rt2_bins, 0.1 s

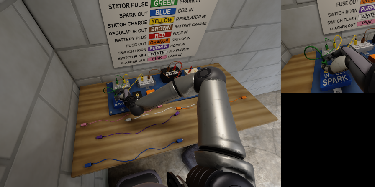R 553 14 80, 42 73 -54, 86 -50 0, 4, tips 13 28 104, 13 50 105, 5 38 55, -8 35 49. Base. Head -14 52. Camera 125 -20 612, 60 -15 -78, -25 -97 0

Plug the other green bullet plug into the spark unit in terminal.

0 128 128 126 128 128 128 255 128 128 128 128 128 128 128 128 128 128 128 128 128 128 128 128 128
